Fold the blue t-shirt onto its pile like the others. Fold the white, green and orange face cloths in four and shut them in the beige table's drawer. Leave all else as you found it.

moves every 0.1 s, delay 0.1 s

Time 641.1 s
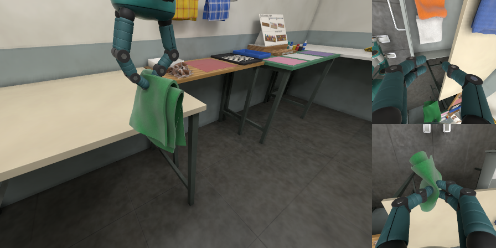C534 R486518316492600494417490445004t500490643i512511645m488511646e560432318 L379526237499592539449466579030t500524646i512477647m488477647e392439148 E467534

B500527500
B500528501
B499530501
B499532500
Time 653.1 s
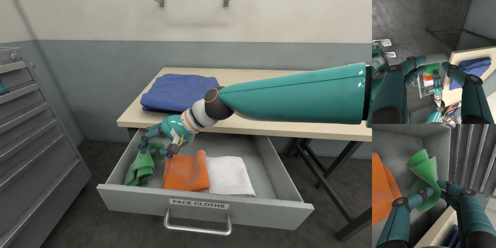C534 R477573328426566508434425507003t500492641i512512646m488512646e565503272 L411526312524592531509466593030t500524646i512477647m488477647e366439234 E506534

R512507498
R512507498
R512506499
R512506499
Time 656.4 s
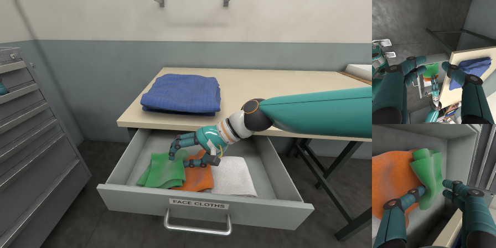C534 R498579325427568508433427507036t500473645i512525646m488526646e580506267 L411526312524592531509466593030t500524646i512477647m488477647e366439234 E506534

hold
hold
R502500500
R506500500t500499500i500501500m500501500
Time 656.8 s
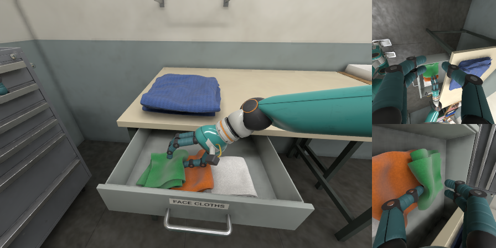C534 R497578325427568508433427507042t500470645i512529646m488529646e580505267 L411526312524592531509466593030t500524646i512477647m488477647e366439234 E506534

R510501499
R512501499
R512501499499500499500
R512500499
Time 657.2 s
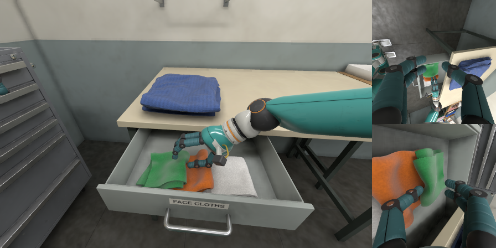C534 R502579325427568508432427507043t500469645i512530646m488530646e583505266 L411526312524592531509466593030t500524646i512477647m488477647e366439234 E506534

R513500499500500498500
R513500499500500498500
R512500500500500498500
R512500500500500497500
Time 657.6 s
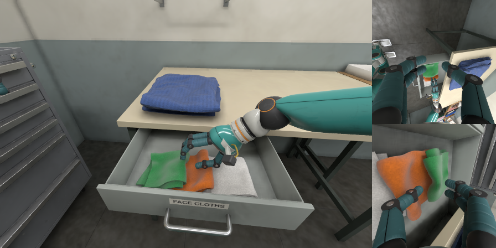C534 R507579325429570508430429507043t500469645i512530646m488530646e587504266 L411526312524592531509466593030t500524646i512477647m488477647e366439234 E506534

R511498501499500493500e505484508
R510495502499500489500e501475513
R508493503499500488500e497474514
R508492504498500488500t500501500
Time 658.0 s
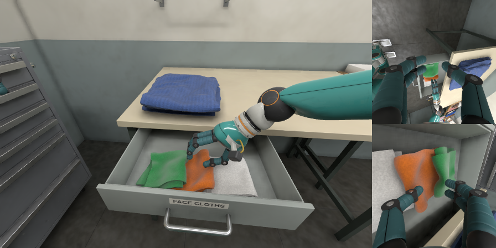C534 R512578325438578507422438508043t500469645i512530646m488530646e589498268 L411526312524592532509466593030t500524646i512477647m488477647e366440234 E506534

R507494504498500488500i500499500m500499500
R504493505499499488500
R501495505498499487500t500504499i500497499m500497499
R499496505498500487500t500501500i500499500m500499500
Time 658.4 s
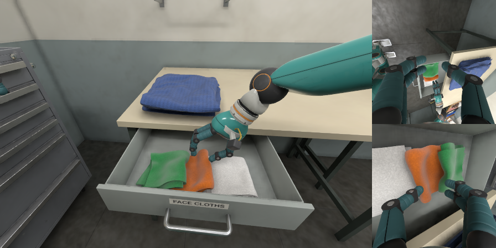C534 R515575327453588505412453509042t500470645i512529646m488529646e585488274 L411526312524592531509466593030t500524646i512477647m488477647e366439234 E506534

R499497505499500488500t500504500i500497500m500497500
R500497506499500488500t500499500i500501500m500501500
R500497506499500487500t500499500i500500501m500500501
R499497506499500488500t500499500
